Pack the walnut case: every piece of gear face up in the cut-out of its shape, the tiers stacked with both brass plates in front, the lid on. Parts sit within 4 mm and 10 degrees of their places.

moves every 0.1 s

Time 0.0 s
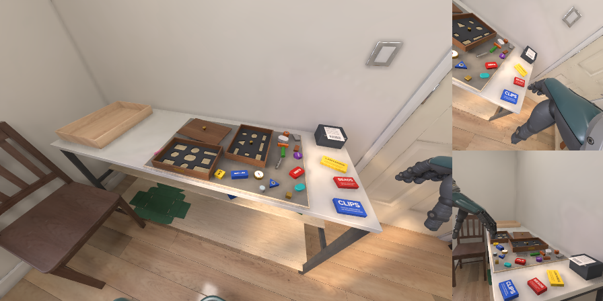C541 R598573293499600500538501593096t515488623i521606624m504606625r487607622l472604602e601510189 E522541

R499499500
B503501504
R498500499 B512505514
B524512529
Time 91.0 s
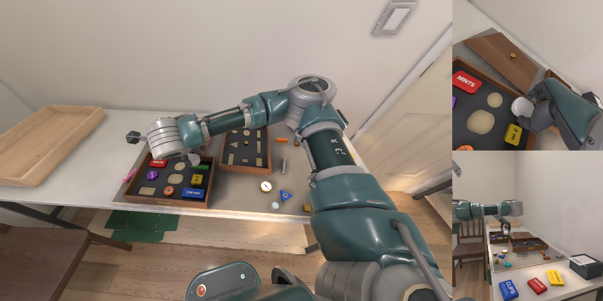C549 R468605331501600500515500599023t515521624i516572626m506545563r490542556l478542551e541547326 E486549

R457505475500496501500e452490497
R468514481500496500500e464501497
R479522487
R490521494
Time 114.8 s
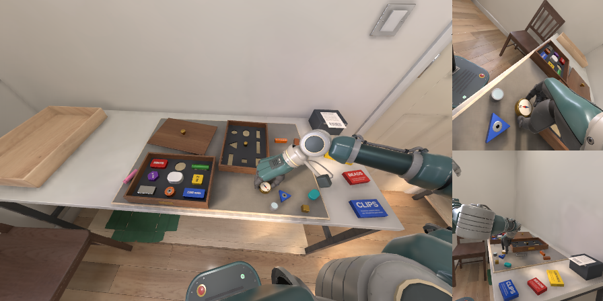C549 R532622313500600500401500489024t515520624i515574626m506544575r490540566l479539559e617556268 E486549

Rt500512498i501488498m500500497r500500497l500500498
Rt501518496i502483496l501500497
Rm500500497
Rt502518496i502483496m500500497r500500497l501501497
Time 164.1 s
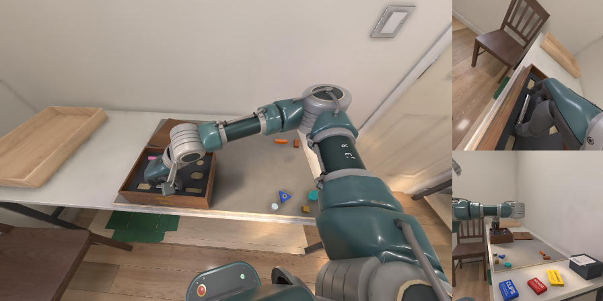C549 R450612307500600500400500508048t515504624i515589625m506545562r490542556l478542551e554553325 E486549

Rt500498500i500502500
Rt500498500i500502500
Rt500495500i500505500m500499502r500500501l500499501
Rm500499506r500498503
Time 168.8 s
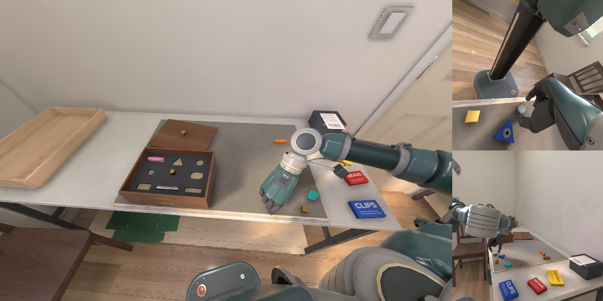C549 R537621295500600500438500422021t515522624i515572625m506543574r490540566l479539560e615558274 E486549

R499509498t500501500i500499500m500501500r500500499l501500500
R499503499t500498500r500500501l500500501
Rm500500501r500500501l500500501
Rt500501500i500499500
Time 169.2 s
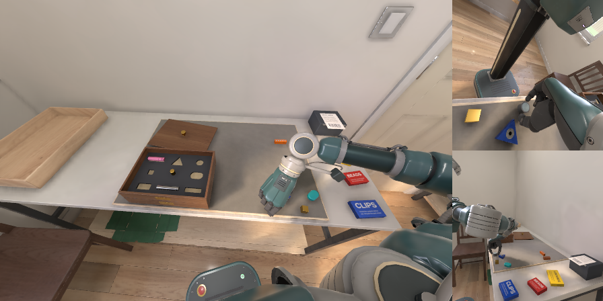C549 R537623295500600500438500422019t515523624i516571625m506544574r490540566l479539560e615558275 E486549

Rt500508500i500492500
Rt500503500i500496500
Rt500505499i500495499m500500499r500500499l500500499
Rt501511497i501490497m500500497r500500497l501500497
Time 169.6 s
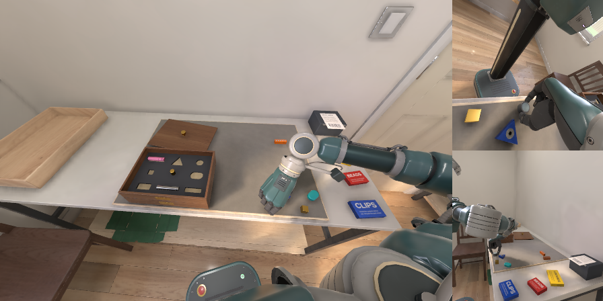C549 R536623295500600500438500422013t515527624i516567625m506543574r490540566l478539560e615558275 E486549

Rt501517495i502485495
Rm500500497r500500497l501501497
Ri502486496m500500497r500500497l501501497
Rm500500497
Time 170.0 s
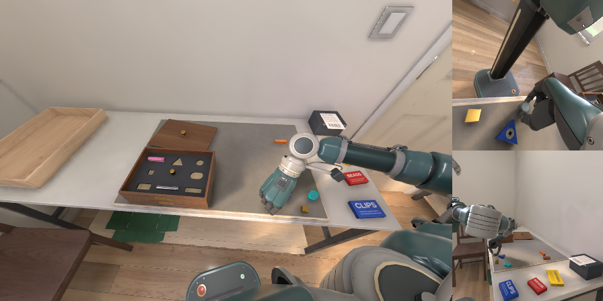C549 R536623295500600500438500422009t515530623i516565624m506543570r490540562l479540556e615558275 E486549

Rt502514496m500500497r500500497l500500498
Rm500500497r500500497l500500498
R499498499
R499494499m500500497r500501498l500501498
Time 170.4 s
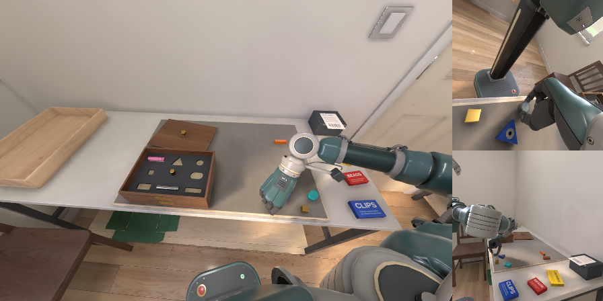C549 R536623295500600500438500422009t515530623i516565625m506544567r490540559l479540553e615558274 E486549

R500486499
R499472499
R497461500m500501498r499501499l500501499
R488456505500501500500
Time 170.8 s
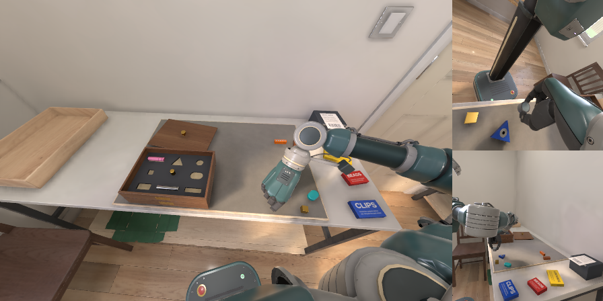C549 R536613295500600500438500422010t515530623i516565625m506544564r490541557l478541552e616557273 E486549

R477458512500502500500
R464472520500503500500m500501499r500501499
R455488526500503500500
R451498529500504500500e468495549
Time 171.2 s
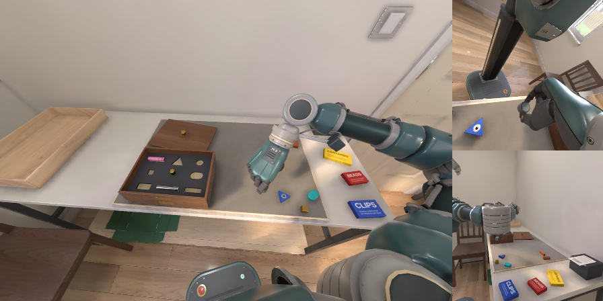C549 R523601303500600500435501424010t515530623i516565625m506545563r490542556l478542551e608557289 E486549

R450500529500505500500e465492545
R450500529500505500500e463496542
R450500529500504500500e460500537
R451500529501504501500e460500533
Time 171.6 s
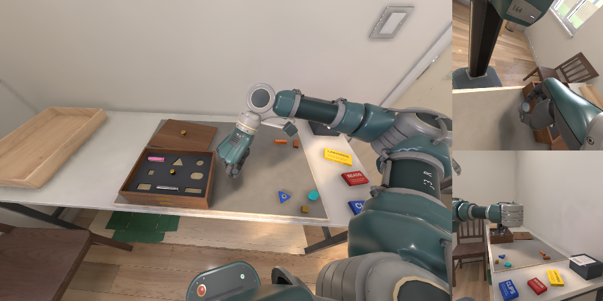C549 R502600316501600499430500428010t515530623i516565625m506545562r490542556l478542551e592555307 E486549

R450499529501505501500e460499529
R451500529501505500500e456499527
R452502528501504500500e457500523
R459509523501503501500e464504517
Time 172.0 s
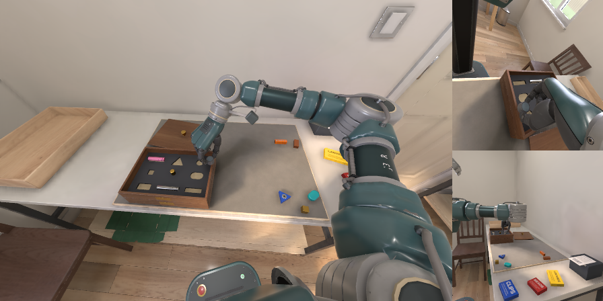C549 R482601328501600499426500433010t515530623i516565625m506545562r490542556l478542551e573554319 E486549

R469516517501503501500
R483519510
R494516504
R499509500
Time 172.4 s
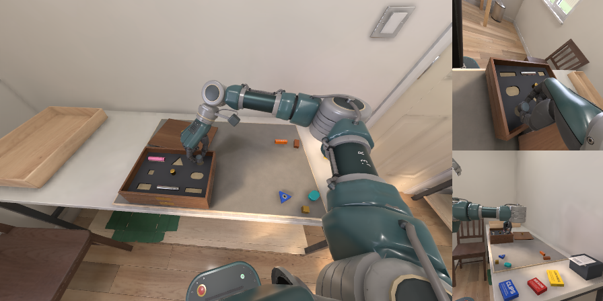C549 R473607333500600500424500435010t515530623i516565625m506545562r490542556l478542551e565557322 E486549

hold
hold
hold
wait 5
R499502500
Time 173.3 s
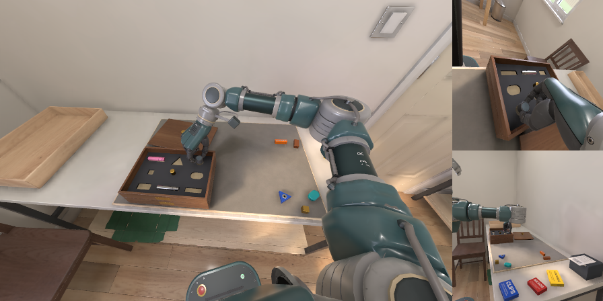C549 R473608333500600500424500435010t515530623i516565625m506545562r490542556l478542551e565558322 E486549

R499504501
R499506501
R500505500
R500505499
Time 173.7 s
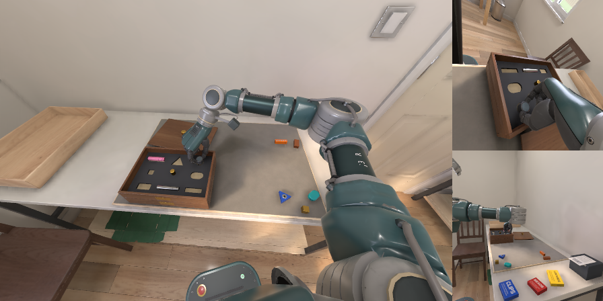C549 R473610334500600500424500435010t515530623i516565625m506545562r490542556l478542551e565559322 E486549

R499505498t501511497i501489497
R499504498t500504499i500496499
Rt500499500i500501500
Rt500499500
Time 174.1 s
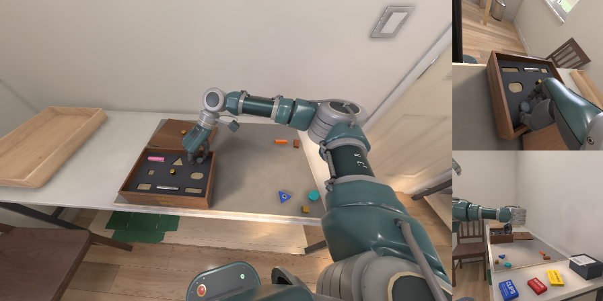C549 R473612334500600500424500435012t515529624i515567625m506545562r490542556l478542551e565560322 E486549

Rt500498500i500502500
Rt500498500i500502500
Rt500497500i500502500
Rt500496500i500502500m500499502r500499502l500499501
Ri500502500m500498507r500500504l501498503
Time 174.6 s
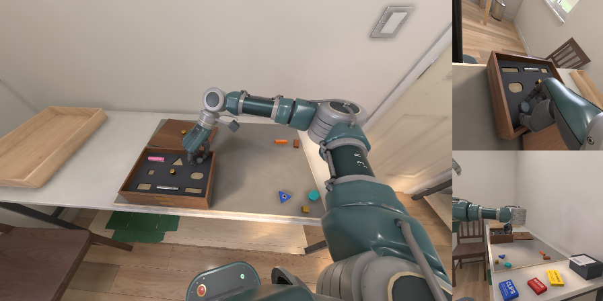C549 R473612334500600500424500435016t515526624i515569625m506545562r490542556l478542551e565560322 E486549

Rt500497501m500498507r500499503l501498506
Ri500502501m500499507r500499506
Rm500500505
Rt500499500m500501504r500499505l500500502
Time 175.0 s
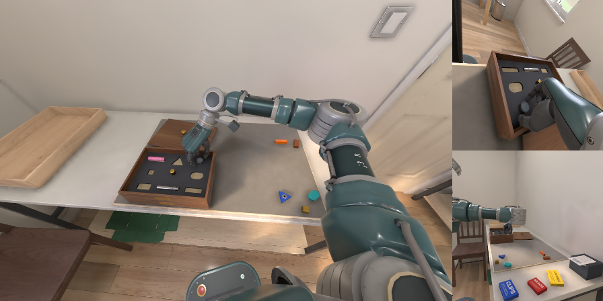C549 R473612334500600500424500435020t515522624i515571625m506543571r490541562l479539557e565560322 E486549

Rm500500502r500500502l500500502
Rm500500502r500500502
hold
R499499499
